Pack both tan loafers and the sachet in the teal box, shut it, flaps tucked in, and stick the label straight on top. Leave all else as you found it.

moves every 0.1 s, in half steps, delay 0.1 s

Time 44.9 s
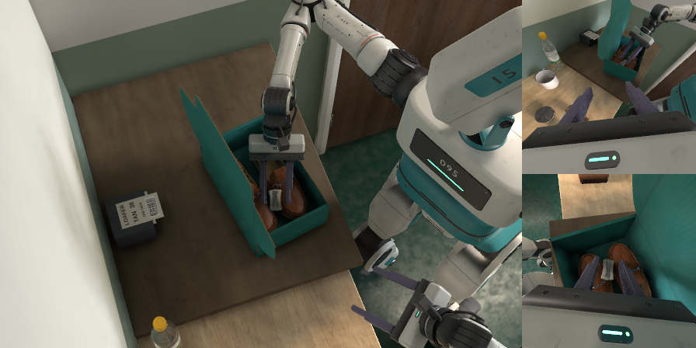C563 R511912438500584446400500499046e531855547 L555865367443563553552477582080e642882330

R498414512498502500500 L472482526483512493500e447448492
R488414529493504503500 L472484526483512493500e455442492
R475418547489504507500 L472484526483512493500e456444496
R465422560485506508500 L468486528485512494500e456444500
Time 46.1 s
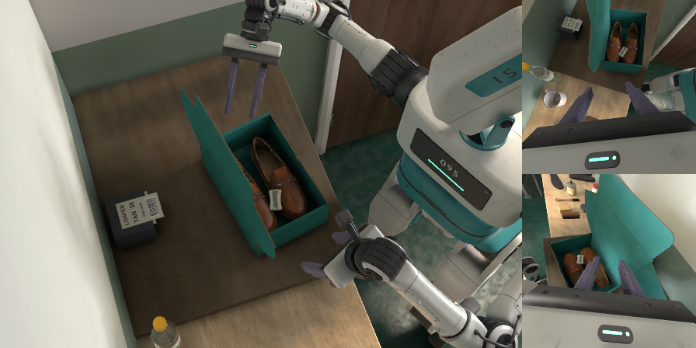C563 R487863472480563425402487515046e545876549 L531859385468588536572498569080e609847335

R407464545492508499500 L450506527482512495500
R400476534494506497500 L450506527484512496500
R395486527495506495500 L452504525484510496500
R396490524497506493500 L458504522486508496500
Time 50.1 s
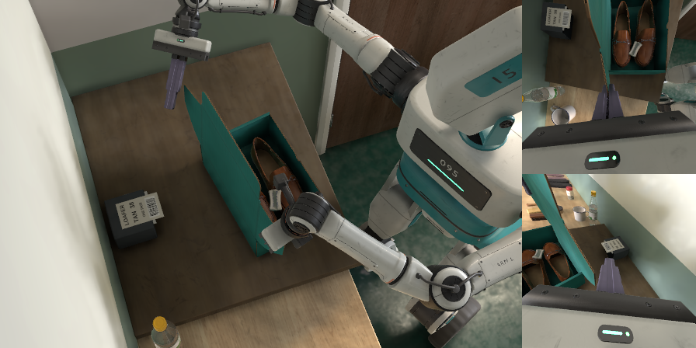C563 R447877483478556420403495524000e533861547 L509878400476595518578508562002e590840359

R536500519492504503500 L512502512501470504500
R536502517490506503500 L512502514501468504500
R536504513489508505500 L510502516501468504500
R535504509487510506500 L510502516501466504500
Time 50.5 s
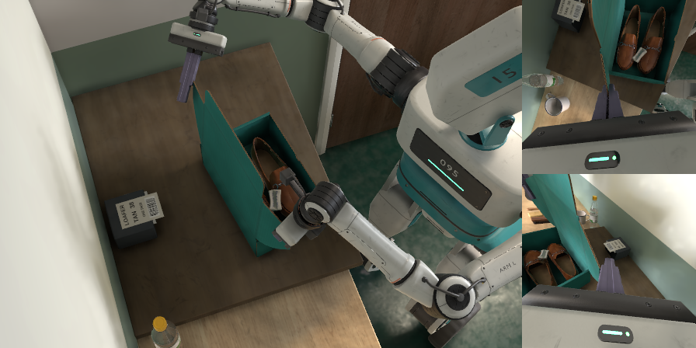C563 R455877487473551419404494528000e542871549 L512879402470594513563510577002e591842356

R535506509485510508500 L510504518501466504500
R533506507485508508500 L510504518501466506500
R532506503485508506500 L508504517501466504500
R531504496487510506500 L506502517503466505500
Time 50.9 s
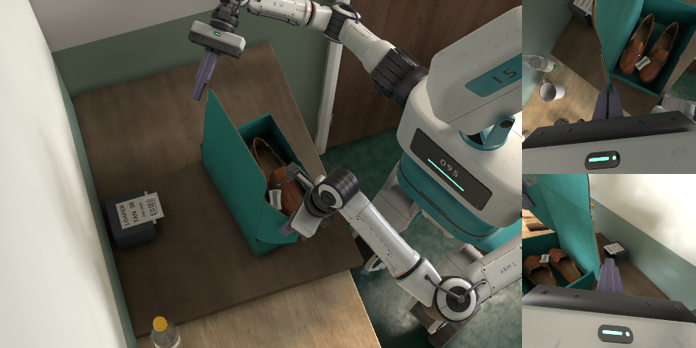C563 R462877490464541416407492536000e554882549 L515879406463593506542511590002e592843355

R531504492487510508500 L505504519503466505500
R530504490485510508500 L503504519501466504500
R528504490485510508500 L503504519501468504500
R525506492485508506500e551534479 L503504519501468506500
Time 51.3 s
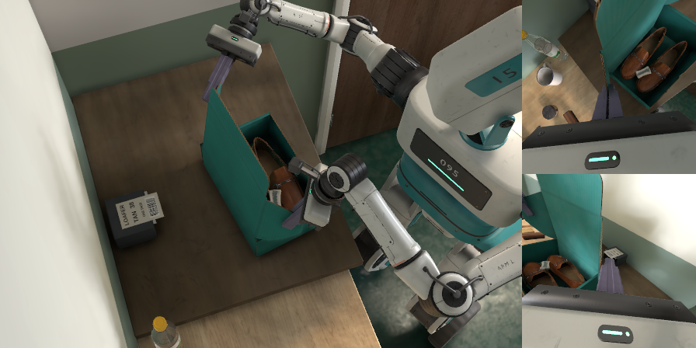C563 R469878488455530416411491544000e566892545 L517880410460591498517510598002e590843358

R524506489487508506500 L501504518503466507500e491482519
R520504487487510508500 L499504518503466505500e491470521
R516502486485510508500 L497504518503468505500e488476527
R516502488485510508500 L499504518503470507500e488480527
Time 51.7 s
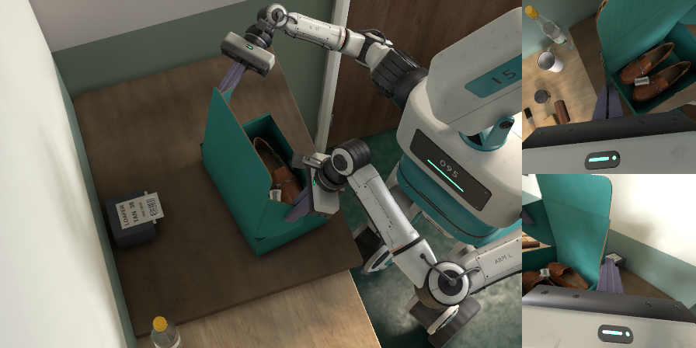C563 R474879486447518417415492552000e577900540 L517881414457590490492507599002e588840362

R514504490489508507500 L500504514501474506500e493476521
R512502490493504503500 L499502510501482504500e496478516
R505502493496502501500
L500500502500496500500
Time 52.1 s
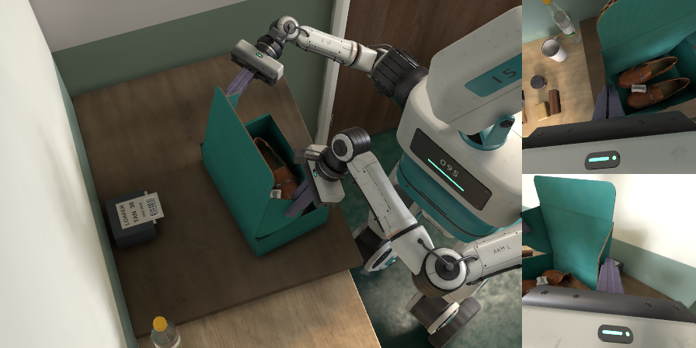C563 R477880484441508419419493558000e585905533 L517881417456589484474505596002e587835366

hold
hold
hold
R499502494 L499500496 B499500499
R495502489502496500500 L497500493 B498500497
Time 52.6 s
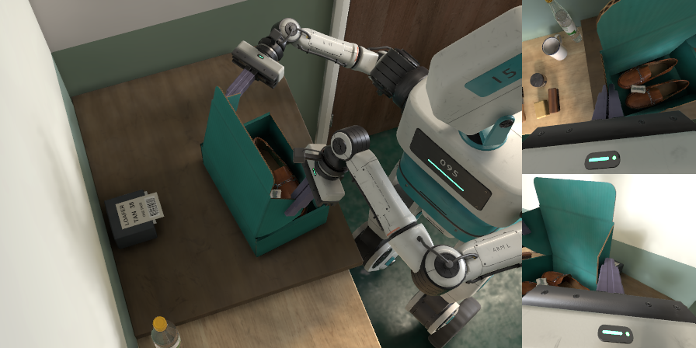C563 R477880484441507420419493559000e585906532 L517881417457589483472504596002e587835366

R494502487 L495500489 B496500496
R490502484 L492500487 B494500494
R487502480 L490500485498498500500 B493500492
R485500476500496498500 L488500482 B492500490
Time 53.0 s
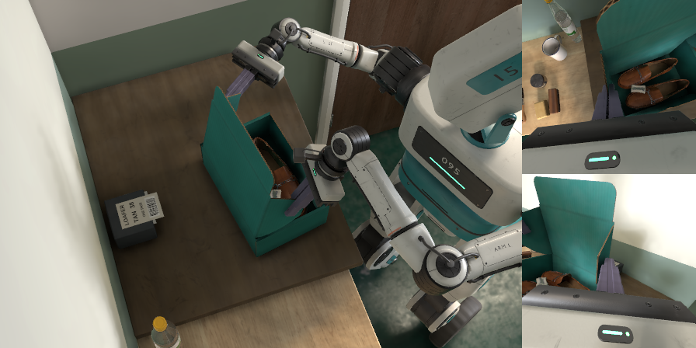C563 R477880484441507420420493559000e585906533 L517881417457589483473504596002e587835367

R481500471 L487500478500498500500 B490500489
R480500467502494500500 L485500476500498500500 B488500487
R476500461 L485500472500498500500 B487500486
R474500455500494500500 L485500468498498500500 B487500485
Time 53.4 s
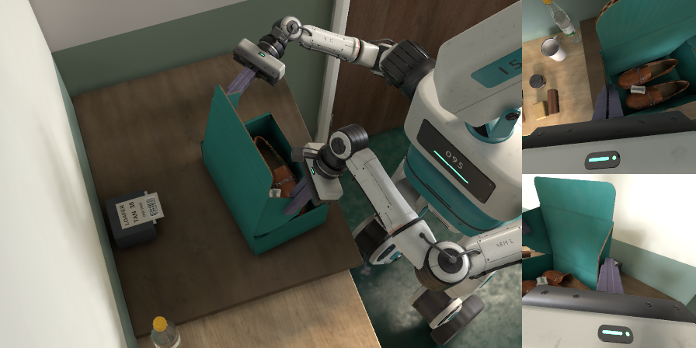C563 R477880486440508420420493560000e586906538 L516881418456589484473504596002e588835369

R472500451500492500500 L485500465498496500500 B486500484
R470500448500492500500 L483500463500496500500 B485500483
R467500446500494500500 L482500461500496500500 B484500483
R467500442500492500500 L484500459500496500500 B484501482
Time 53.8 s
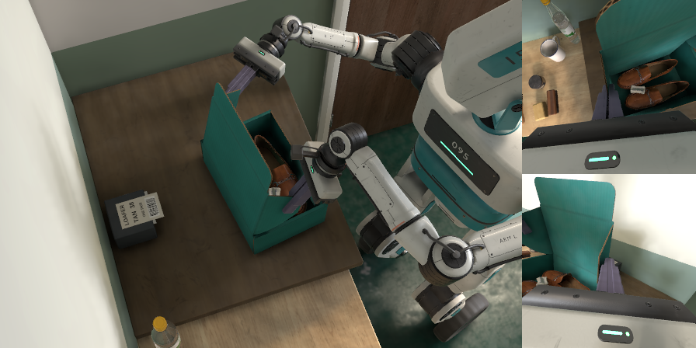C563 R477880487440507421420493560000e586906544 L516881419456588484473504596002e591835372

R466500441500492500500 L483500457498496500500 B484501482
R467500439502492500500 L483500456500496500500 B484500482
R466500440502492500500 L482500456500494500500 B484500482
R466500440500492500500 L482500456500494500500 B484500482
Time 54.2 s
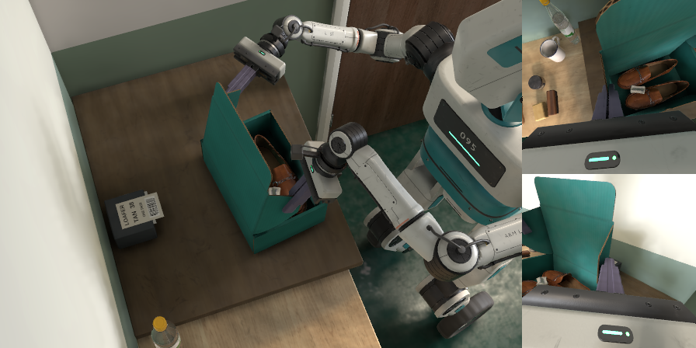C563 R477880487439507421420493560000e586905550 L516881419456588484474504596002e593836374

R467500441500492500500 L483500456498496500500 B484500482
R468500441500492500500 L484500457498496500500 B485500483
R469500443500492500500 L486500459500496500500 B486501484
R470500444502492500500 L487500459500496500500 B486501485
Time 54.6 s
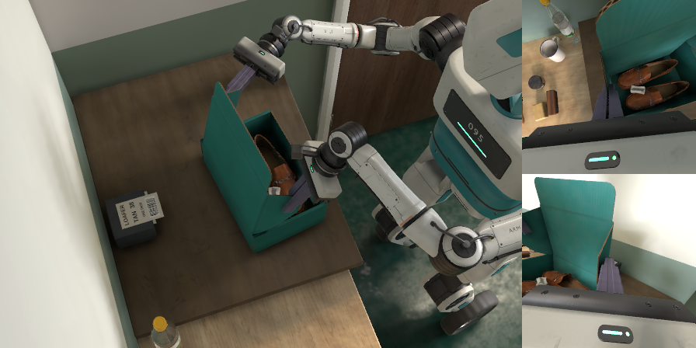C563 R477880487440507421420493560000e586904555 L516881419456588484473504596002e596836377

R472500446502492500500e452496477 L489500459500494500500 B487500486
R474500450502494500500 L491500463500494500500 B489500488
R478500456500494500500 L491500465500494500500 B490500489
R481502458500494500500 L492502467498496500500 B491500490
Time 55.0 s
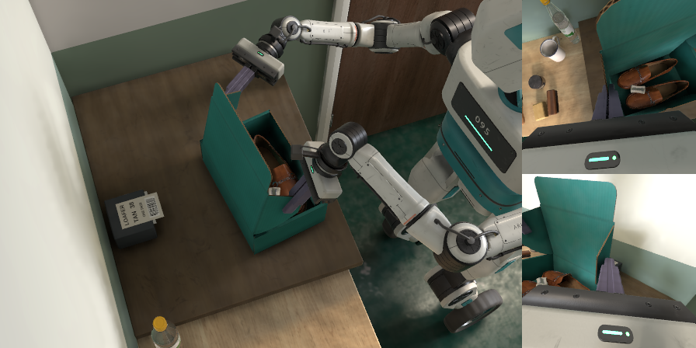C563 R477880486440507420420493559000e585903556 L516881419457589484473504596002e598836379

R484502464500494500500 L495502470498496500500 B493500492
R486500469 L497502474500494500500 B494500494
R491500473502496500500 L499502476500494500500 B496500496
R495502480 L501502480 B497500497
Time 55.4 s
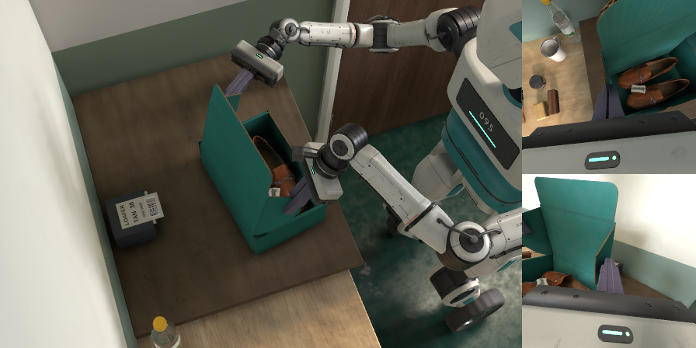C563 R476880484441507420419493559000e584902556 L516881418457589484473505596002e600836379

R496500486 L502502486500496500500
R499502490500498500500 L503502490
R501500492 L503502490500496500500
R499500494
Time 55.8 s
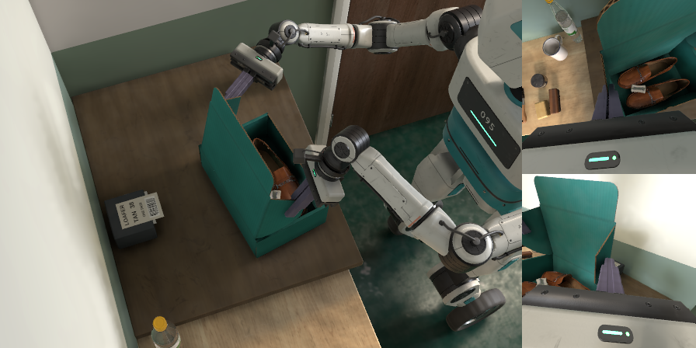C563 R476880482442507419419493558000e583902555 L517881417457589483473505596002e601836378

R500500498
hold
hold
R501500496 L498500502502492502500
R505500493 L495500507502484502500
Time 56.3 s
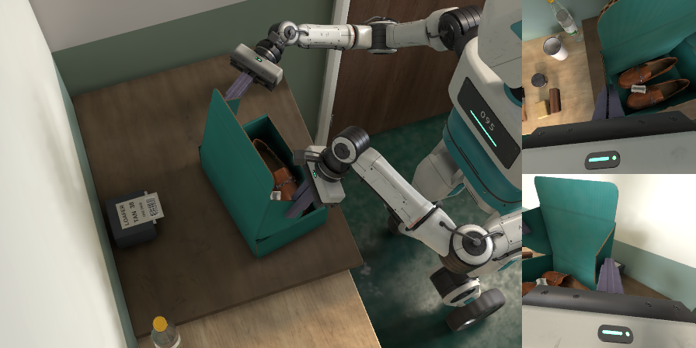C563 R476880482442507419419493558000e583902555 L517881416457589483472505596002e601836378

R507502493 L493500511504478501500
R507502493500498500500 L492502513505474503500
R509502491 L492502515505472503500
R511502490 L492502513503474504500
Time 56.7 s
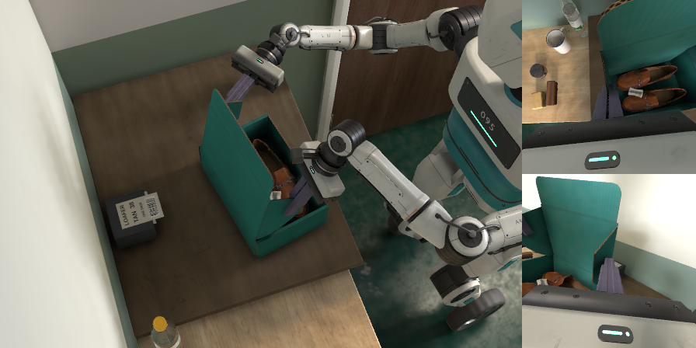C563 R477880480442507419419493558000e584902555 L516881418459589479458501591002e599836383

R509502493 L493502511503478504500
R507502493500496500500 L495502509502484502500
hold
L498502502
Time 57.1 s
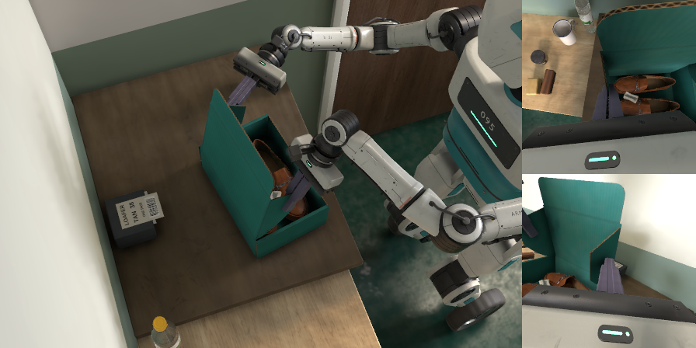C563 R478880479443507418418493557000e584903555 L515881421461589475443498582002e597835389

hold
hold
hold
R505506503 L501506506497496506500
R509512507500500498500 L503510510496492513500
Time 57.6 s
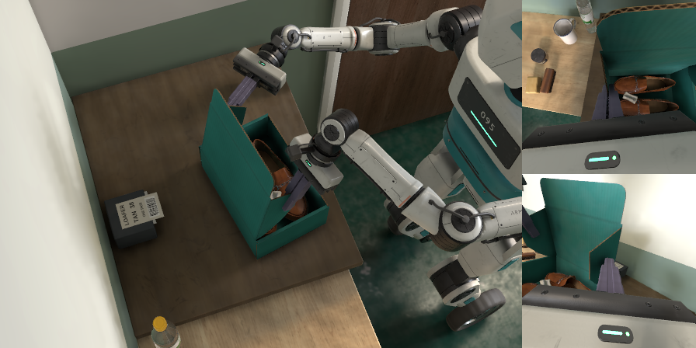C563 R479880478443507418418493557000e584903554 L515881421461589475442498582002e597835389

R512516511 L508516511492494517500
R514518510 L512520511489498520500
R514520510502500500500 L512522511487500520500
R513522508 L511524509487500520500
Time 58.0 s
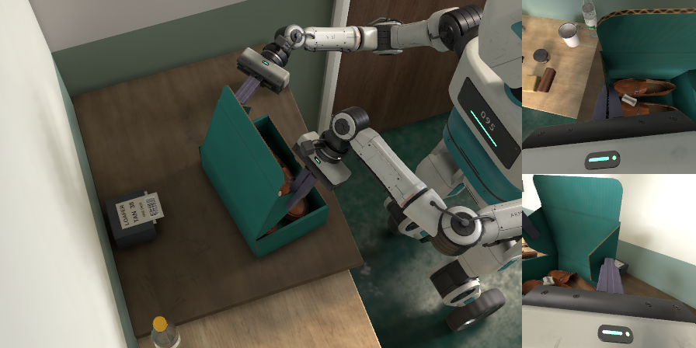C563 R481882481443507418418493557000e587904555 L517884423452582468439495579002e598837387

R514524510 L511526509485500522500
R514526510 L513528508485502522500
R511524509 L511528507483504521500
R511524507 L511528505483504521500
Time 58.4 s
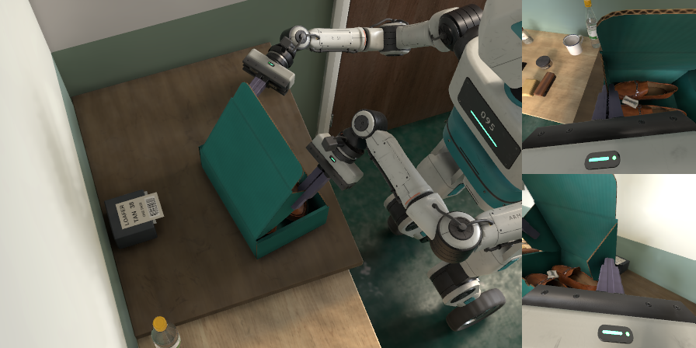C563 R485887483443507418418493557000e592906556 L520889425439569461440492580002e598841385

R509524507 L511528505482506519500e497504508
R507524507 L511526505482508517500e496486515
R505522507 L508526503482508515500e495480521
R505522505 L506524501482508513500e493486525
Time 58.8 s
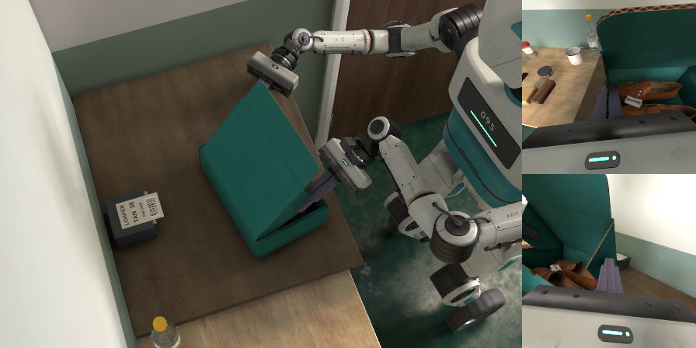C563 R487892485443507418418493557000e596908556 L523894425428554456444493583002e597841387

R503520506 L506522501483506510500e495492521
R501516504 L504518501487504508500
R500510502 L502512502493502505500
L500504502496502501500
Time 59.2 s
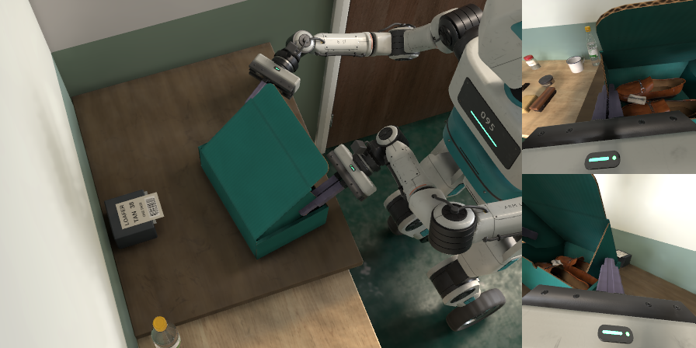C563 R488896486443507418418493557000e598909555 L524899425421542454448497586002e596840390

hold
hold
R485492520500500500540
R473482542500498502540
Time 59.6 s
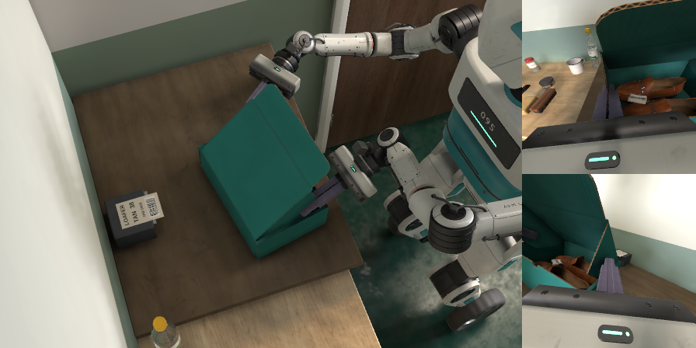C563 R488896486443507418418493557000e599909555 L525899425421540454449498586002e596840391

R474458550507494507540
R484436545512488513540
R498420527517482518540
R509418507519480520530
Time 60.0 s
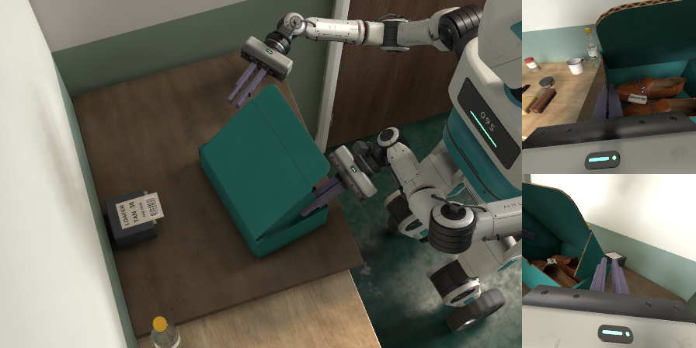C563 R484888495446508416416486552023e591903560 L525899425421540454449498586002e596840391

R516418498519480522500
R520420495519478524500
R521426491521478523500e457454512
R522434487521478521500
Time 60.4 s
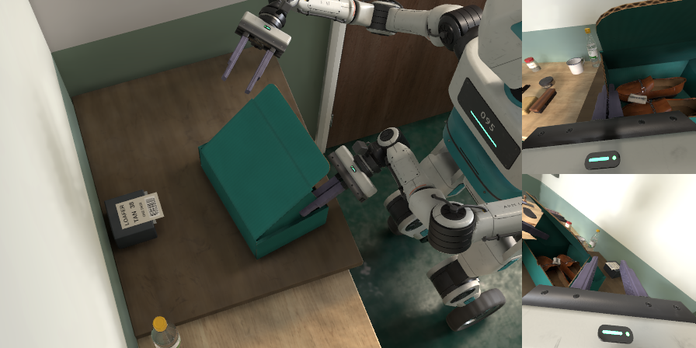C563 R487870496459513410413466535053e582893566 L525899425421540454449498586002e596840391

R525444478521480521500
R528456470521480523500
R533468459521480523500
R536480451521482521500
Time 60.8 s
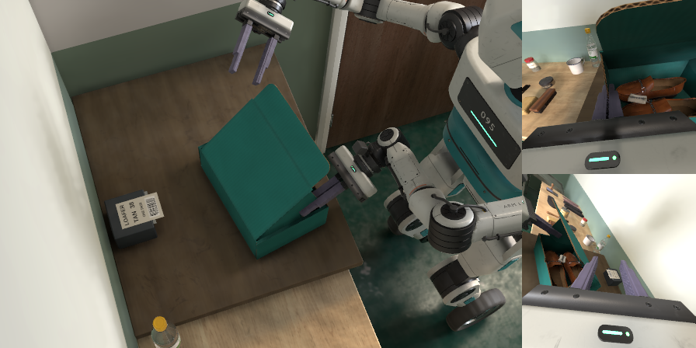C563 R492857491470522407417447514053e574883567 L525899425421540454449498586002e596840391

R537490445521482521500
R538496440521482523500
R540498438523482523500
R542500438523482523500
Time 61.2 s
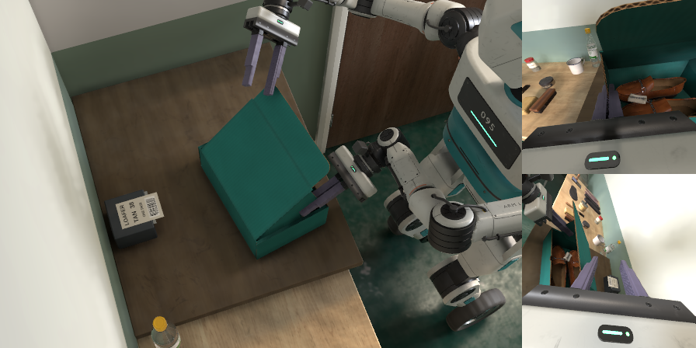C563 R501854479478533408426433493053e569877567 L525899425421540454449498586002e596840391

R540500440523482523500
R539504446521484521500
R540522468514488514500
R539542491507494507500
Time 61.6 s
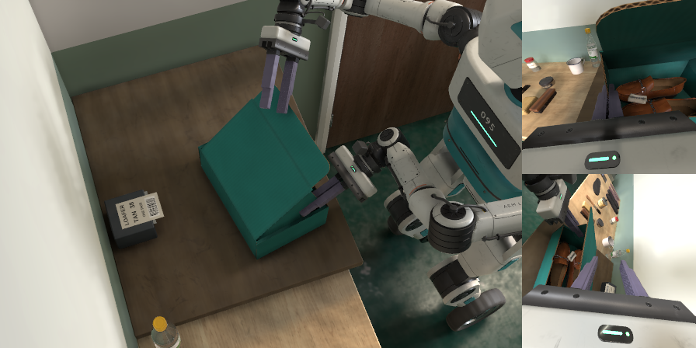C563 R510854466483546413441424471053e563872563 L525899425421540454449498586002e596840391

R527554504e530528516
R513560504500498500500e530532512
R495570497
R480574489
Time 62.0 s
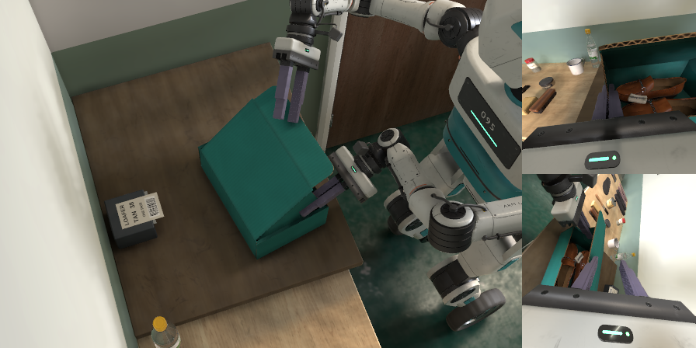C563 R516863465483548414445423468052e568877567 L525900425420539454449498586002e596840391

R472572484
R471566480
R471558480
R473554481
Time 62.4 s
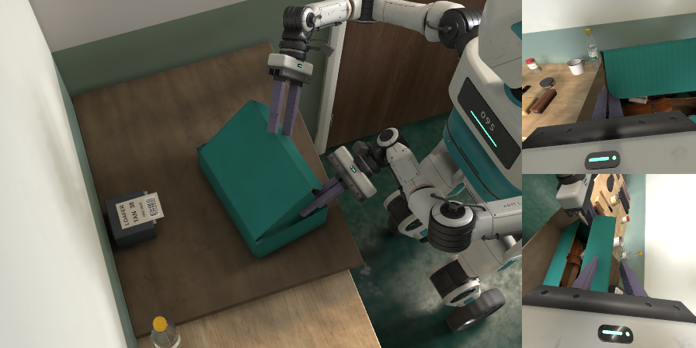C563 R512875463484548414445423468052e570882565 L524900425421539453449498586002e596840391

R476526489
R487510496
hold
hold
